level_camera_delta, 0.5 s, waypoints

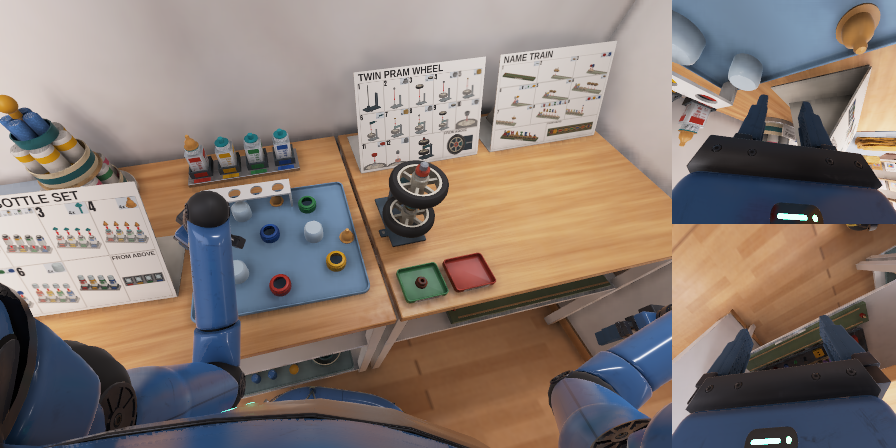R 679 737 183, 0 100 0, -99 0 12, 94. L -354 631 406, -51 82 27, -46 1 -89, 44. Base. Head 7 55. Camera 1509, 0 82 57, 100 0 0

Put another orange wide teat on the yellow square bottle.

R500500500 L525525416499500500500 B500500500
